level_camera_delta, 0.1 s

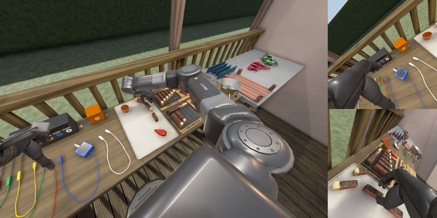R -93 543 530, 0 100 0, 80 0 60, 25, tips 15 27 124, 24 66 125, 6 67 125, -10 40 66, -21 39 59. L -373 377 131, 0 100 0, 65 0 -76, 96, tips 15 12 123, 21 -106 124, 4 -106 125, -13 -107 122, -28 -104 102. Base. Head -41 47. Camera 612, 2 76 65, 100 -3 0

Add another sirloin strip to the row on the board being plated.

R501502500500500500501t500498500i500502500m500501500r500500500l500500500 L500500500t500500500 B500500500 E501500
